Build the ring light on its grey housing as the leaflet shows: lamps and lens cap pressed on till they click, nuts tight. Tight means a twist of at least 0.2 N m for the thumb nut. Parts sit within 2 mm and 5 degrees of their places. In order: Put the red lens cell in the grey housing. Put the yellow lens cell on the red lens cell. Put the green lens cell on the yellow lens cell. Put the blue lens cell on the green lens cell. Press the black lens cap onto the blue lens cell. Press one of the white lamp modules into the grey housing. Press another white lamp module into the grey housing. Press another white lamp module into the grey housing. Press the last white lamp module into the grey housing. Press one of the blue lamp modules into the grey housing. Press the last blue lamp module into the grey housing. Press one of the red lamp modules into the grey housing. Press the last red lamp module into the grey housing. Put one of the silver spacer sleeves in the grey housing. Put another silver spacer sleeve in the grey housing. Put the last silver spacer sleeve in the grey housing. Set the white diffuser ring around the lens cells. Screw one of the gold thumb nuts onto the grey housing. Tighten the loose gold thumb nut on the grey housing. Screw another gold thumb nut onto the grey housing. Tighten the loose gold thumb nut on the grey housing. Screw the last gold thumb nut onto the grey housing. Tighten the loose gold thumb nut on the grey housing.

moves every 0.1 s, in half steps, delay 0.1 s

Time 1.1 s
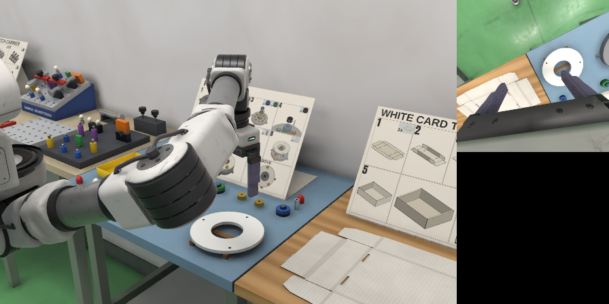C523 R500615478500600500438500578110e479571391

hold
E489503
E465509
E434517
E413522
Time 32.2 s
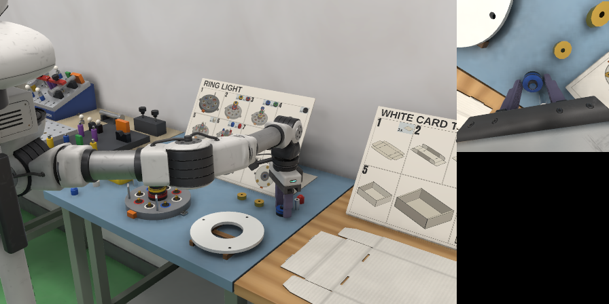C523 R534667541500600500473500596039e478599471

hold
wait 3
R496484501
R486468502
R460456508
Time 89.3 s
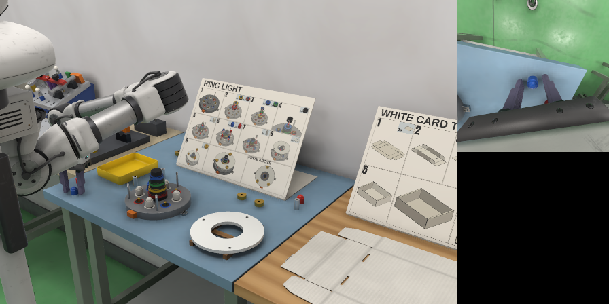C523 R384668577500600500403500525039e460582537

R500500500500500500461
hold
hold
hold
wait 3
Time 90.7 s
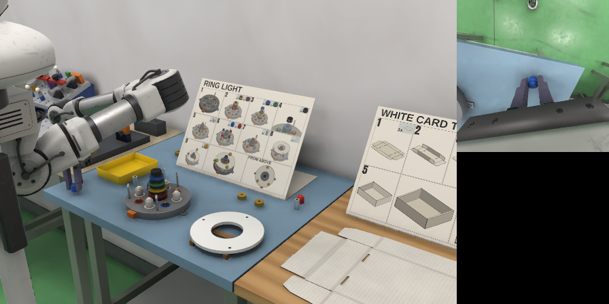C523 R385664576500600500403500525020e461580535

R585456448
R594470441e558520374
R597480438499500498500e553534368
R600482438
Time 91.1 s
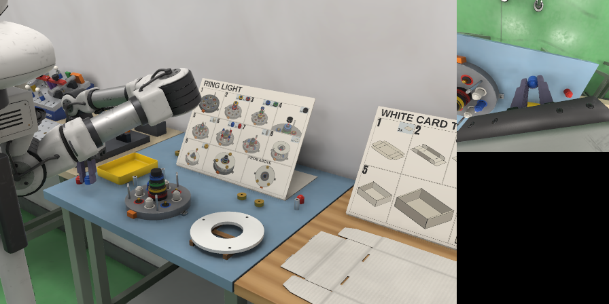C523 R400654567499600500403499525020e471577513

R600482438
R598482440
R601482445
R604482453
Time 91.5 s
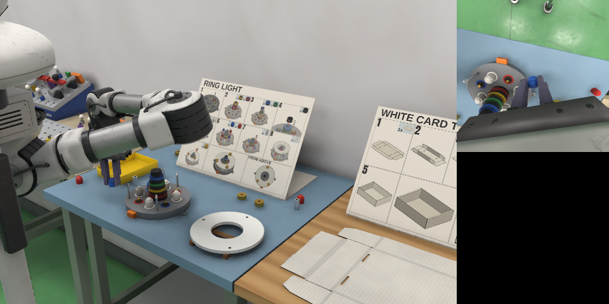C523 R421650554499600500403499525020e476581483

R609482467
R611486482
R602512497
R583540505
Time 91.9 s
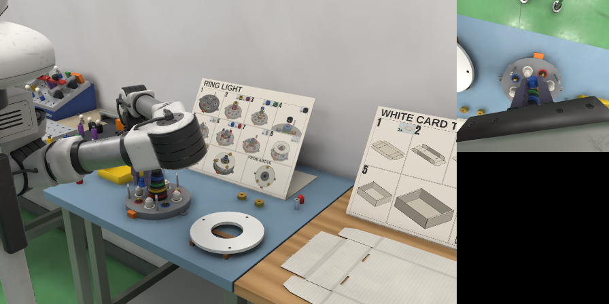C523 R443647546499600500403499524020e473584461

R551554507
R521550506
R503530503
hold
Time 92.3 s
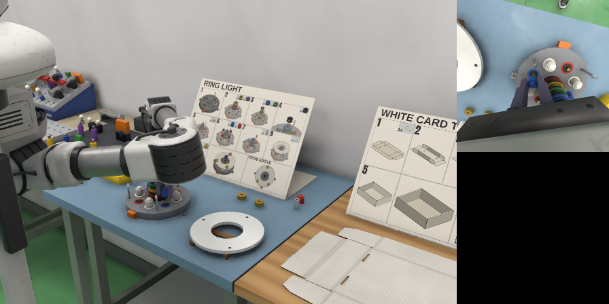C523 R455656546499600499403500525020e474590459

hold
hold
R497506500
R496512498
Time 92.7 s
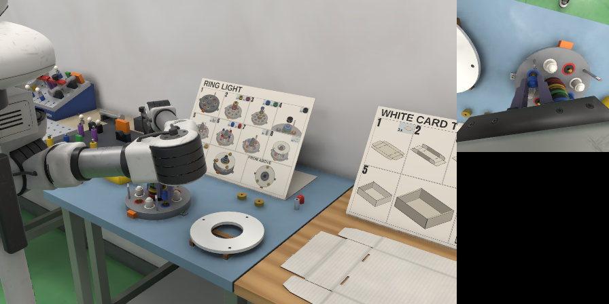C523 R455657546500600500403500525020e474590459

R497516497
R499518498
R500518500
R498518501
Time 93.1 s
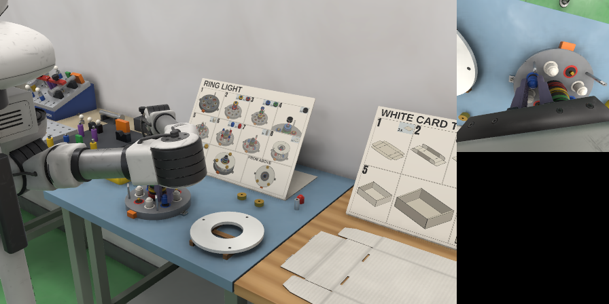C523 R455660546500600500403500525020e474592459

R498520501
R498520501
hold
hold
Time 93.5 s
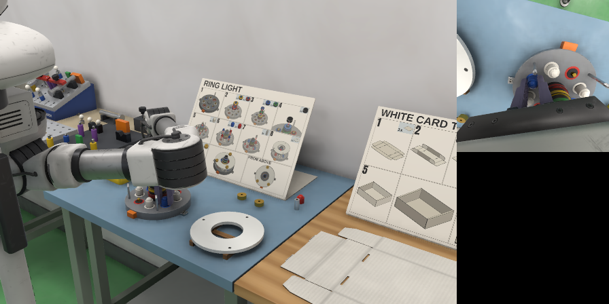C523 R455662546500600500403500525020e475592459

R500506500
R500500500
R498498501
hold
hold
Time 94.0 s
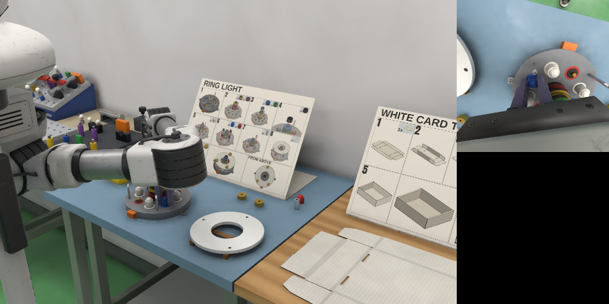C523 R455662546500600499403500525020e475592459

R498498501500500500510
hold
hold
hold
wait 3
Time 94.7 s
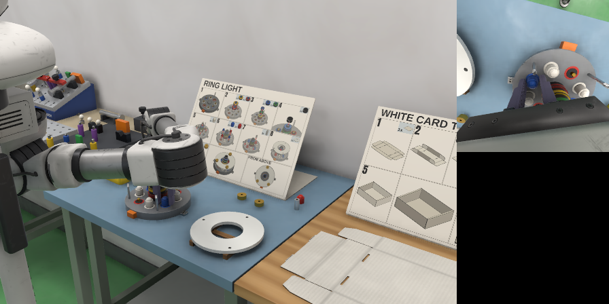C523 R454662546500600499403500524030e475592459

R502500499
hold
hold
hold
R500480500
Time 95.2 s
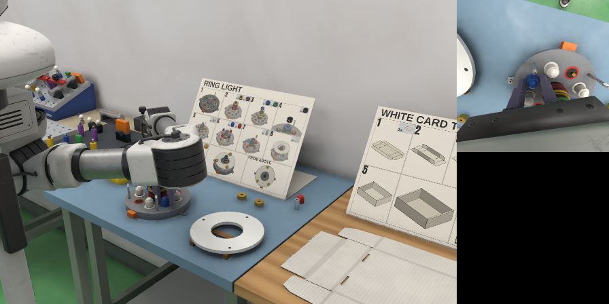C523 R454661546500600499403500525030e475592459

R497458500500500500509
R484432500500502500500
R467422502500506500500
R436444508500514500500
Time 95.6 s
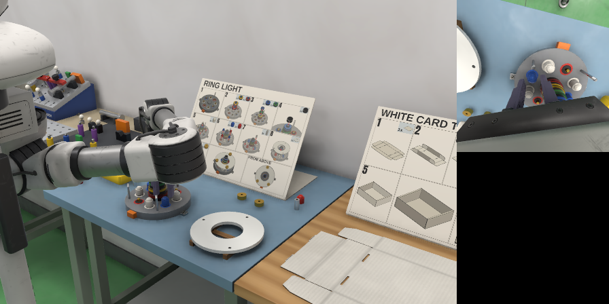C523 R453654546500600500403500525038e474588459

R405478515500520500500
R394504530500522500500
R397512546500524500500
R405516561500524503500
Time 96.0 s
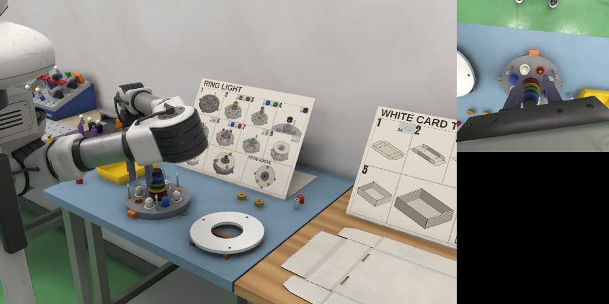C523 R436646550501600500407501537039e475581469

R408516568500524503500
R412514573501524502500
R413514577501524502500
R414514578501526502500
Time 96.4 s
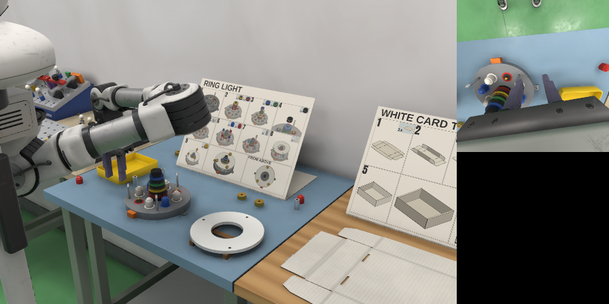C523 R417650564500600499415500553039e475577496

R416514577501526502500
R416514577500524500500
R416516577500524500500
R418520573501524502500
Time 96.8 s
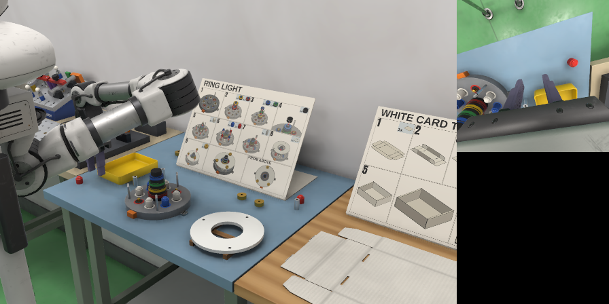C523 R400653580500600499426501567039e467577522

R425526567501522502500
R445530550501516502500
R468532530
R489522512503504500500
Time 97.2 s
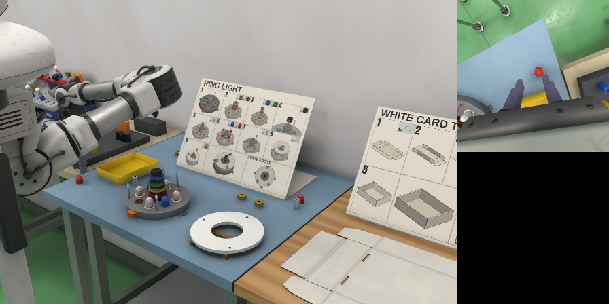C523 R385658594500600499437501578039e455580542

hold
R500500500500500500500
hold
hold
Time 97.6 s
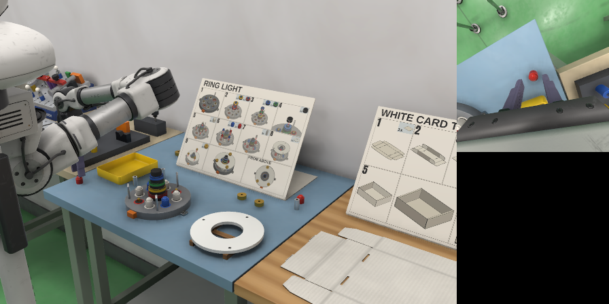C523 R383661595500600500438500579039e454581544

R498512501
R498524501
R498530501
R498528501
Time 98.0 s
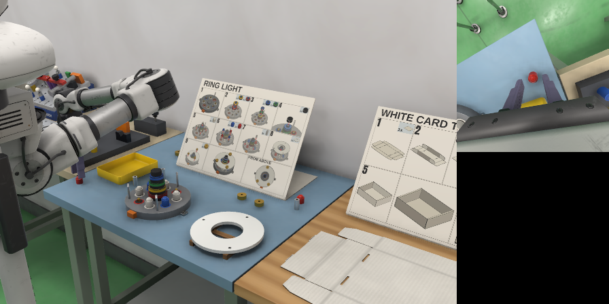C523 R383663595500600500438500579039e454582544

R500520500
R500512500
hold
hold
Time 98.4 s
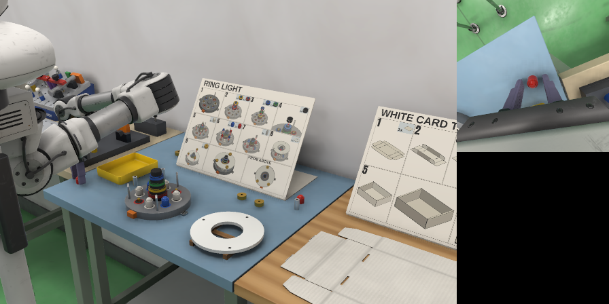C523 R383667595500600500438500578039e454584545

R500500500500500500461
hold
hold
hold
hold
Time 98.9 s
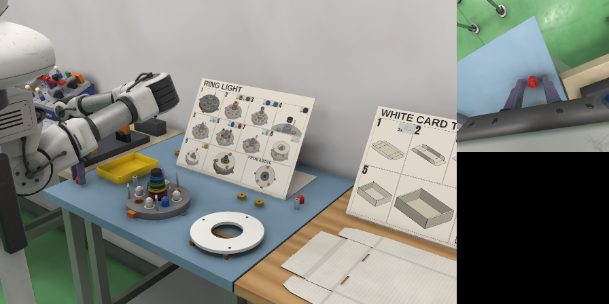C523 R383667595500600500438500578029e454585545

hold
hold
hold
R500482500
R504462499
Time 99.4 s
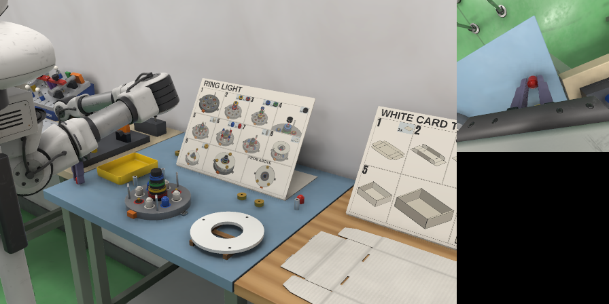C523 R383667595500600500438500578020e454585545

R518442487500504500500e514462470
R535432470500508500500e525454449
R555442453500512500500e541464428
R571460442500514500500e559504415
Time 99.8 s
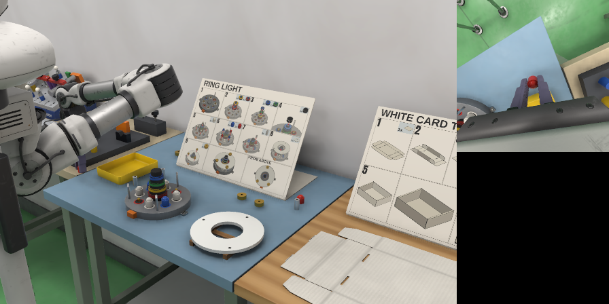C523 R388655591500600500441500581020e456578539

R582476435500516500500e561512403
R583484434499518498500e555506398
R582488433499518498500e542492393
R582488433499518498500
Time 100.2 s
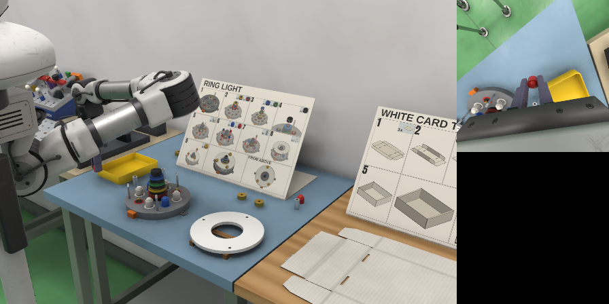C523 R404650578500600500451500587020e468578520

R585488433499518498500
R582488433500518500500
R582490433498518501500
R580496434498516501500
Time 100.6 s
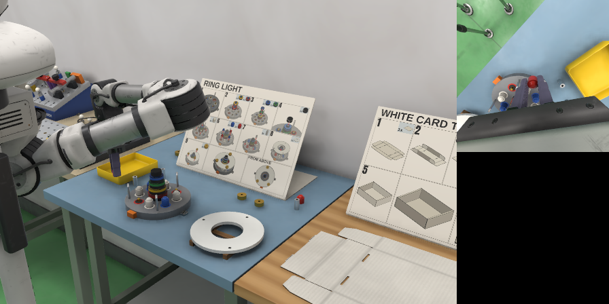C523 R421647564500600501463499593020e474576495

R571522442499514498500
R556544455499512498500
R533552474499508498500
R515544490
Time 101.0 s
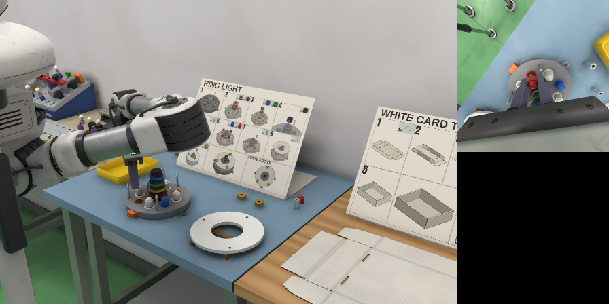C523 R435653552500600500472500596020e475580474

R502524499
R498508501
hold
hold
R501506502
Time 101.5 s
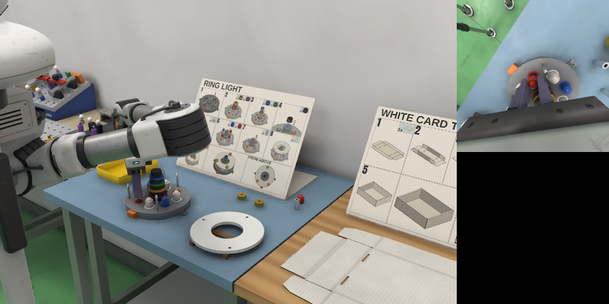C523 R435658552500600500473500596020e476582473

R503510503
R501514502
R501516502
R500516500
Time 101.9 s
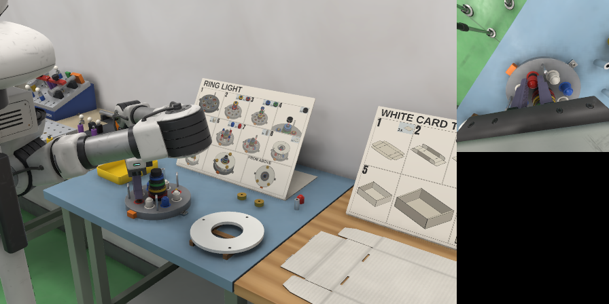C523 R436659552500600500473500596020e476583474

R500518500
R500520500
R500520500
R500514500
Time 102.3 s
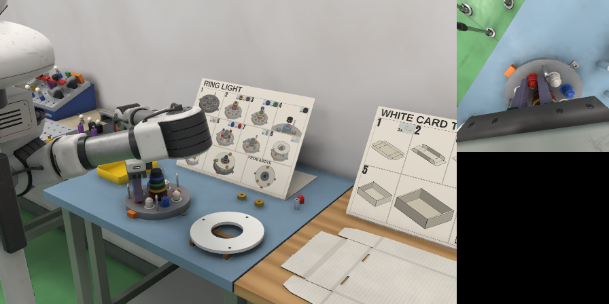C523 R436661552500600500473500596020e476584474

hold
hold
R500506500
R500500500
R500498500
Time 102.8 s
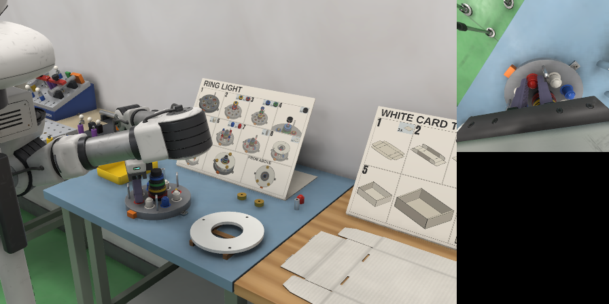C523 R436662552500600500473500596020e476584474

hold
hold
R500498500501500502510
hold
hold
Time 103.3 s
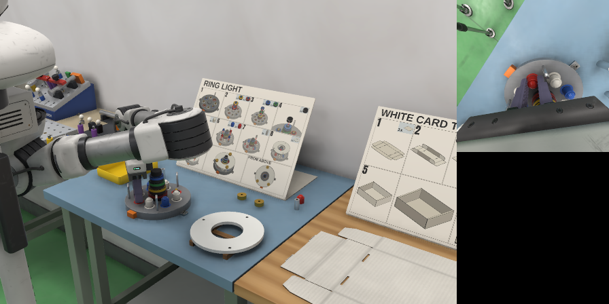C523 R436662552500600500473500596020e476584474

hold
hold
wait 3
R500482500
R503462497500502500509
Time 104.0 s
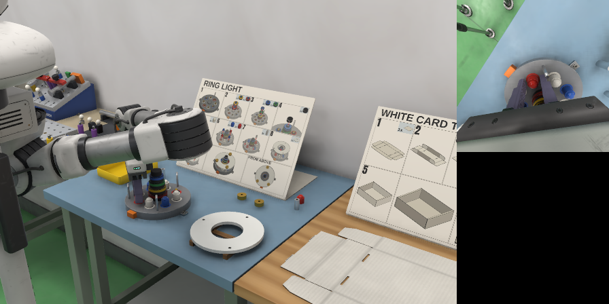C523 R436661552500600500473500596030e476584473

R518442484499504498500
R537436466499508498500
R561452448500514500500
R578478441500518500500
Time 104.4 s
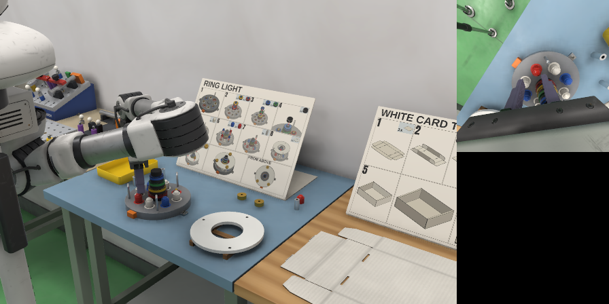C523 R439651549500600500475500597039e474579467

R593496452498522501500
R603500470498524501500
R610500490500526500500
R610500506500526500500
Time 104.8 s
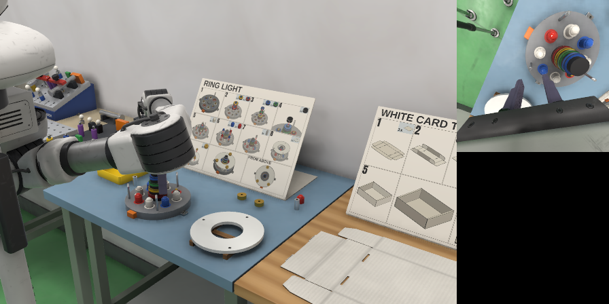C523 R458648539499600500490500600039e469581450

R609500517500526500500
R609502523499526498500
R609502525499526498500
R608500528499526498500
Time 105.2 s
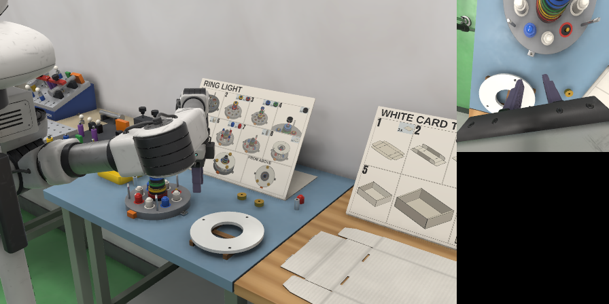C523 R481648541499600500509500600039e470582452

R608500528502526499500
R610502527502526499500
R610502527502526499500
R608502528499526498500
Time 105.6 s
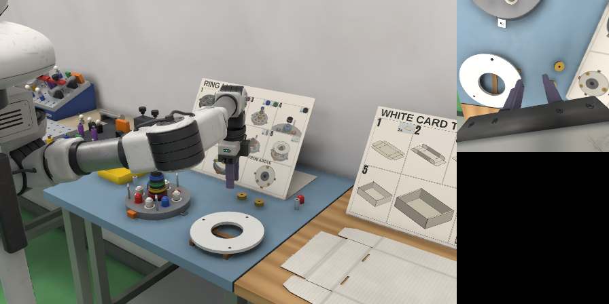C523 R503648546499600500527500596039e474585461

R608502528499524498500
R610502530500524497500
R608504528502526499500
R606512528502526499500
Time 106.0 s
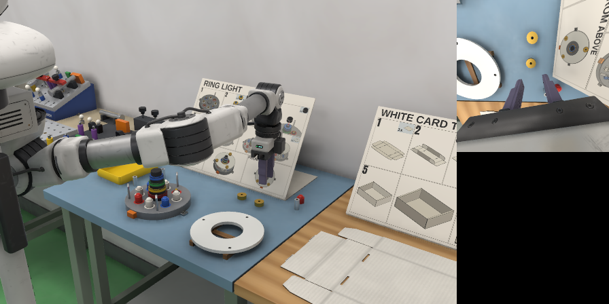C523 R526648551499600500544501590039e477588476

R593536526499522498500
R576556522499518498500
R544560515
R519548507500504497500
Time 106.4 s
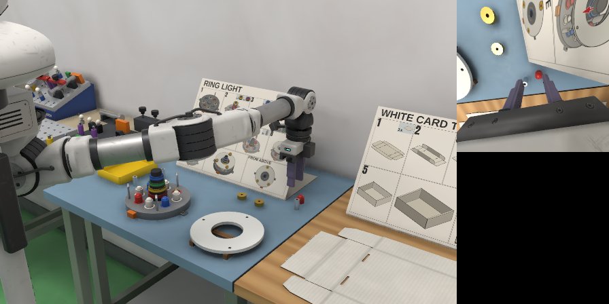C523 R545654555499600500558501581039e478595496

R504526505
R500510503
hold
hold
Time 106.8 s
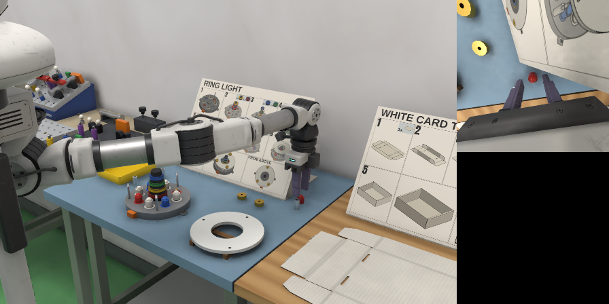C523 R548660556500600500560500580039e478599499

R503512500
R504522499
R503530497
R502526499
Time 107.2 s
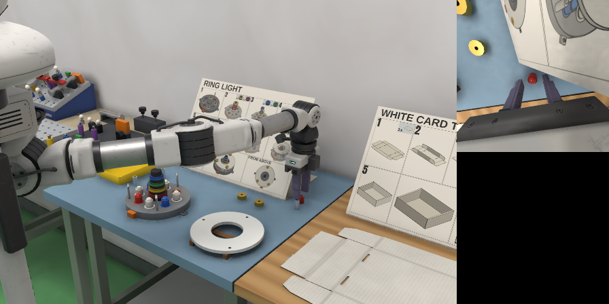C523 R548663556500600500559500580039e478600499

R500520500
R500510500
hold
hold
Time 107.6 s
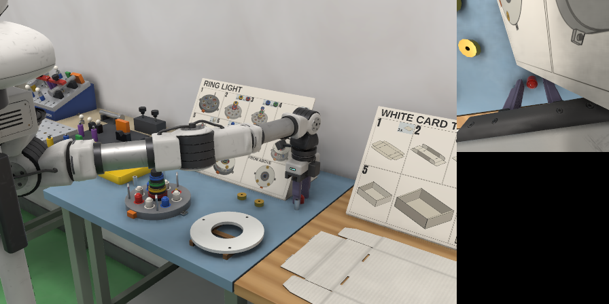C523 R548667556500600500559500580039e478602499

R500500500500502500461
hold
R500500500500500500500
hold
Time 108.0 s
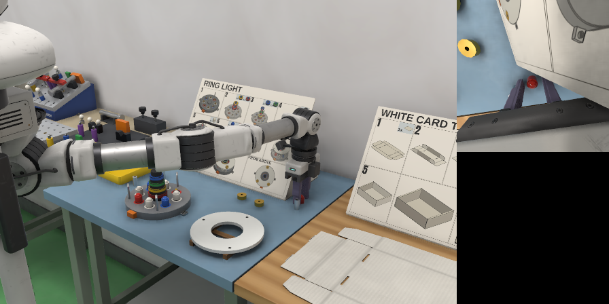C523 R548667556500600500560500580029e478602499

hold
hold
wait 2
R500480500
R498458501
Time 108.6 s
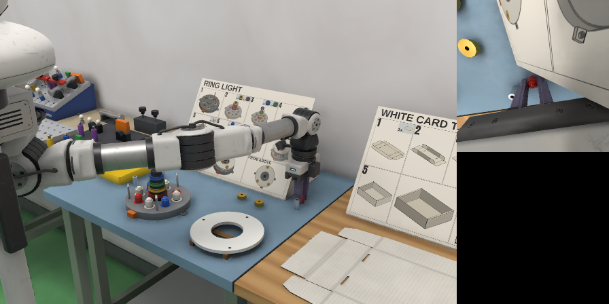C523 R548667556500600500560500580020e478602499

R487428500500506500500
R470416502500512500500
R439428505500526500500
R408458510498540501500
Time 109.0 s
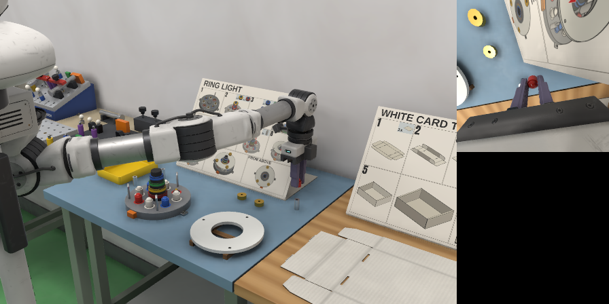C523 R544652556501600500565499576020e478595495

R388484511498546501500
R384498512498548501500
R383504511501550502500
R384506512501550502500
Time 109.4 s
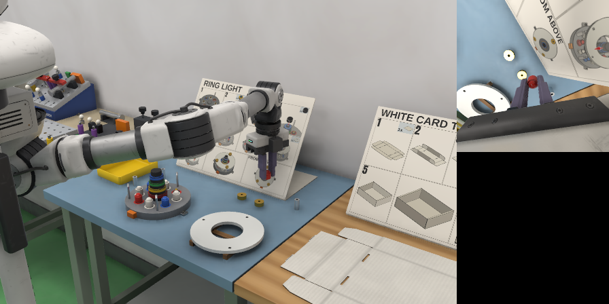C523 R522649559501600499586500551020e478587482

R384506512501550502500
R384506512500550503500
R384506512500550503500
R384506512498548501500
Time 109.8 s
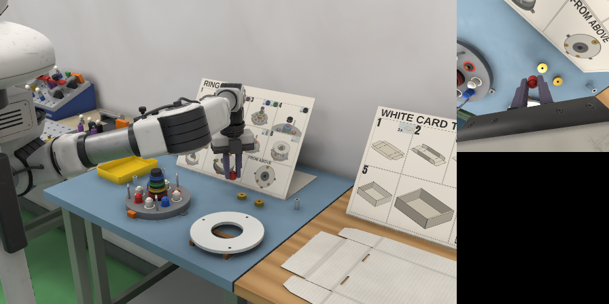C523 R498651561500600500598500518020e476582475

R384506512500548500500
R384506512500548500500
R388510511501548502500e500500513
R398516511501544502500e504510517
